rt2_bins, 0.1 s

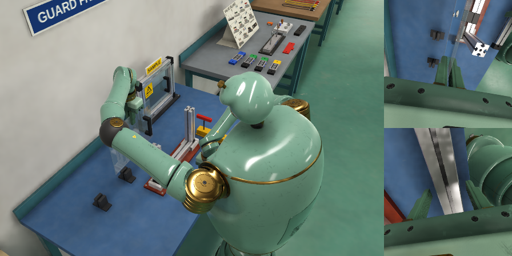R 334 -95 33, -1 0 -100, -96 -27 1, 67. L 573 126 362, 1 1 -100, -96 -29 -1, 5. Base. Camera -330 645 1201, 54 -52 -66, -70 -72 -1

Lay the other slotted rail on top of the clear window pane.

0 128 128 127 128 128 128 100 126 113 140 128 128 128 255 128 128 128
